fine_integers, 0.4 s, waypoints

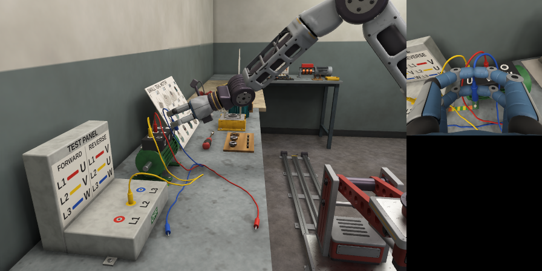R 161 -757 204, 4 -92 -40, -99 3 -17, 0, tips 19 -6 130, 18 6 131, -18 11 129, -18 -11 130. Base. Camera 1052 -494 458, -93 -16 -32, -16 99 -1
16128,-75687,20379,14273,-16413,11192,0,1852,-597,13035,1842,557,13061,-1842,1101,12900,-1842,-1063,13007,0,0,0

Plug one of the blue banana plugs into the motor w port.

9968,-80596,23454,14117,-11634,13739,0,1855,1167,11594,1842,-2151,10697,-1842,-1459,10969,-1842,1641,10903,-9,-1,0
